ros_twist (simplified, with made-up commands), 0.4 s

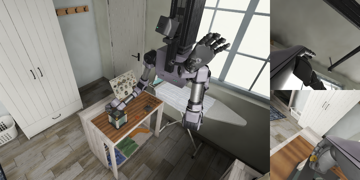R 365 -480 173, 0 0 -100, 7 -100 0, 17, tips 15 29 124, 22 60 125, 5 60 126, -12 41 58, -27 38 53. L 512 331 1127, 86 44 25, 36 -18 -91, 96, tips 15 12 123, 26 -105 124, 5 -106 125, -16 -106 122, -40 -102 103. Base. Camera 979 482 1322, -58 -55 -61, -69 72 0

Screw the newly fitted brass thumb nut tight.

right_twist: {linear: {x: -0.002, y: -0.001, z: 0.000}, angular: {x: 0.00, y: -0.02, z: -1.64}}
right_gripper: {position: 0.002}
right_thumb: {thumb_x: 0.000, thumb_y: 0.000, thumb_z: 0.000}
right_index: {index_x: 0.000, index_y: 0.000, index_z: 0.000}
right_middle: {middle_x: 0.000, middle_y: 0.000, middle_z: 0.000}
right_ring: {ring_x: 0.000, ring_y: 0.002, ring_z: -0.004}
right_little: {little_x: -0.001, little_y: 0.004, little_z: -0.003}
left_twist: {linear: {x: 0.000, y: 0.000, z: 0.000}, angular: {x: 0.00, y: 0.00, z: 0.00}}
left_gripper: {position: 0.096}
left_thumb: {thumb_x: 0.000, thumb_y: 0.000, thumb_z: 0.000}
left_index: {index_x: 0.000, index_y: 0.000, index_z: 0.000}
left_middle: {middle_x: 0.000, middle_y: 0.000, middle_z: 0.000}
left_ring: {ring_x: 0.000, ring_y: 0.000, ring_z: 0.000}
left_little: {little_x: 0.000, little_y: 0.000, little_z: 0.000}
cmd_vel: {linear: {x: 0.000, y: 0.000}, angular: {z: 0.000}}
